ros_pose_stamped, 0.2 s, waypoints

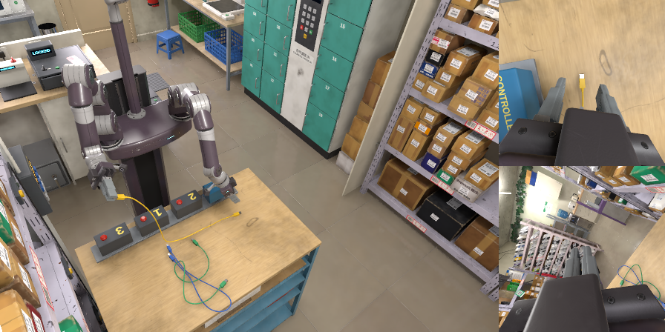R 490 -326 456, 99 -10 -12, -15 -56 -81, 7. L 524 183 142, 17 43 -89, 92 -40 -1, 50. Base. Camera 1340 -459 1358, -54 47 -70, 62 78 5
right_pose: {position: {x: 0.4897, y: -0.3258, z: 0.4560}, orientation: {x: -0.645, y: 0.378, z: -0.605, w: 0.274}}
right_gripper: {position: 0.0068}
left_pose: {position: {x: 0.5240, y: 0.1831, z: 0.1420}, orientation: {x: -0.812, y: -0.532, z: -0.195, w: 0.137}}
left_gripper: {position: 0.0500}
base: {forward: 0.0000, left: 0.0000, turn_left: 0.000}

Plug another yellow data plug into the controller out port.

right_pose: {position: {x: 0.4899, y: -0.3258, z: 0.4560}, orientation: {x: -0.645, y: 0.377, z: -0.606, w: 0.275}}
right_gripper: {position: 0.0001}
left_pose: {position: {x: 0.5228, y: 0.1531, z: 0.1028}, orientation: {x: -0.737, y: -0.629, z: -0.184, w: 0.167}}
base: {forward: 0.0001, left: -0.0001, turn_left: 0.000}
